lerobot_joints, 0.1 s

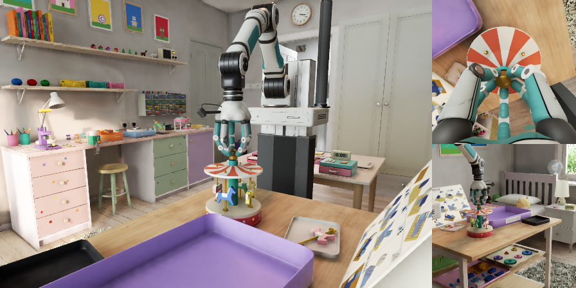R joints -11 40 88 1 52 -170, 632 121 213, 0 0 -100, -100 -3 0, 27, tips 0 -22 146, 20 -7 147, 12 17 146, -13 18 147, -21 -7 147. Torso joints 701. Base. Camera 1311 545 362, -80 -58 -16, -58 81 -1
{"j1.pos": -11.4, "j2.pos": 40.2, "j3.pos": 88.1, "j4.pos": 0.5, "j5.pos": 52.3, "j6.pos": -170.5, "grip.pos": 17, "thumb_x.pos": 0.0, "thumb_y.pos": -21.6, "thumb_z.pos": 146.2, "index_x.pos": 19.9, "index_y.pos": -6.6, "index_z.pos": 146.6, "middle_x.pos": 12.2, "middle_y.pos": 17.2, "middle_z.pos": 146.3, "ring_x.pos": -12.8, "ring_y.pos": 17.7, "ring_z.pos": 147.5, "little_x.pos": -21.1, "little_y.pos": -6.5, "little_z.pos": 146.8, "t1.pos": 701.5, "forward.pos": 0.0, "left.pos": 0.0, "turn_left.pos": 0.0}

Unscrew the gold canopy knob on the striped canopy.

{"j1.pos": -11.6, "j2.pos": 40.4, "j3.pos": 87.8, "j4.pos": 0.2, "j5.pos": 52.8, "j6.pos": -159.2, "grip.pos": 24, "thumb_x.pos": 0.0, "thumb_y.pos": -28.6, "thumb_z.pos": 146.2, "index_x.pos": 26.9, "index_y.pos": -8.6, "index_z.pos": 145.6, "middle_x.pos": 16.2, "middle_y.pos": 22.2, "middle_z.pos": 145.3, "ring_x.pos": -16.8, "ring_y.pos": 23.7, "ring_z.pos": 146.5, "little_x.pos": -27.1, "little_y.pos": -8.5, "little_z.pos": 145.8, "t1.pos": 701.5, "forward.pos": 0.0, "left.pos": 0.0, "turn_left.pos": 0.0}
